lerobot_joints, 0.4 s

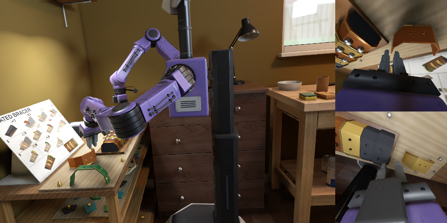R joints 143 16 30 114 -29 -54 30, 442 -125 131, 0 0 -100, 56 -83 0, 26. L joints 57 63 112 118 49 76 173, 498 181 75, 31 -30 -90, 64 77 -4, 14. Torso joints 690. Base. Camera -12 1118 444, 15 -96 -24, -99 -13 -8
{"right_j1.pos": 142.8, "right_j2.pos": 15.6, "right_j3.pos": 30.3, "right_j4.pos": 114.2, "right_j5.pos": -28.6, "right_j6.pos": -53.7, "right_j7.pos": 30.0, "right_grip.pos": 27, "left_j1.pos": 57.0, "left_j2.pos": 63.0, "left_j3.pos": 112.5, "left_j4.pos": 118.2, "left_j5.pos": 48.6, "left_j6.pos": 76.5, "left_j7.pos": 172.7, "left_grip.pos": 15, "t1.pos": 689.8, "forward.pos": 0.0, "left.pos": 0.0, "turn_left.pos": 0.0}

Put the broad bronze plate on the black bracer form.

{"right_j1.pos": 142.6, "right_j2.pos": 15.5, "right_j3.pos": 30.3, "right_j4.pos": 114.1, "right_j5.pos": -28.8, "right_j6.pos": -53.5, "right_j7.pos": 30.0, "right_grip.pos": 27, "left_j1.pos": 53.3, "left_j2.pos": 62.1, "left_j3.pos": 113.9, "left_j4.pos": 117.1, "left_j5.pos": 46.7, "left_j6.pos": 75.1, "left_j7.pos": 172.5, "left_grip.pos": 15, "t1.pos": 691.3, "forward.pos": 0.0, "left.pos": 0.0, "turn_left.pos": 0.0}
